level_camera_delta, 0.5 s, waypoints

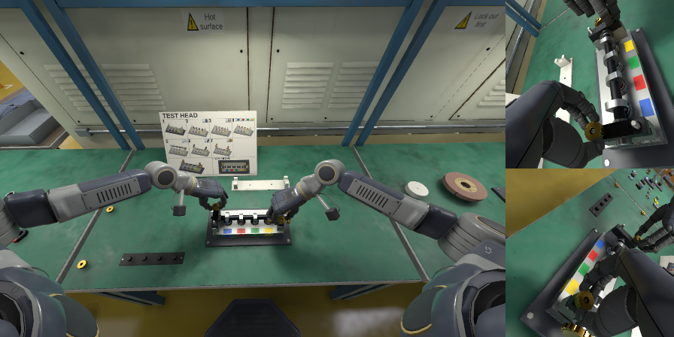R 98 588 285, 0 100 0, -99 0 -17, 20, tips 14 29 124, 24 63 126, 6 63 125, -10 41 57, -21 40 52. L -134 590 336, -1 100 0, -94 -1 -35, 18, tips 17 -31 124, 24 -64 125, 6 -63 124, -10 -41 57, -22 -41 52. Base. Camera 710, 0 75 66, 100 0 0

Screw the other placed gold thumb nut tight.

R500501498500592500486t502504499i499498499m500499499r499501502l501500502 L501499500500593499485t498483494i499509497m500508497r500498499l500499499 B500500500
